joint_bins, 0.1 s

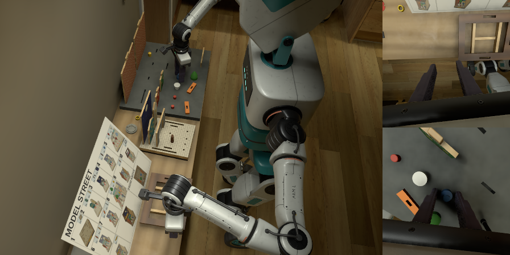R joints 100 68 -123 118 82 -68 28, 372 -322 14, 0 0 -100, 39 -92 0, 41. L joints 102 88 -95 113 93 -96 25, 360 440 158, 0 0 -100, 0 -100 0, 45. Torso joints 354. Base. Camera 360 806 1207, -3 -57 -82, -100 -3 6

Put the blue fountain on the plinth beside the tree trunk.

128 128 128 128 128 128 128 31 128 128 128 128 128 128 128 90 128 128 128 128
